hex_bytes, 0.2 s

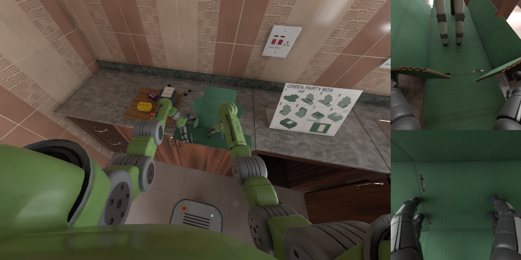R 164 743 446, 0 100 0, -98 0 21, 126, tips 18 -74 146, 18 74 146, -18 74 146, -18 -74 147. L -10 740 487, 67 69 -26, -35 0 -94, 126, tips 18 101 127, 18 -102 129, -18 -101 129, -18 102 129. Base. Head 12 56. Camera 1638, 0 83 56, 100 0 0

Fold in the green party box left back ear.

80080080080080080012780080080080080080080080080080080080082188A81F8108017F1000800800800800800800800800800800800800800800800800800
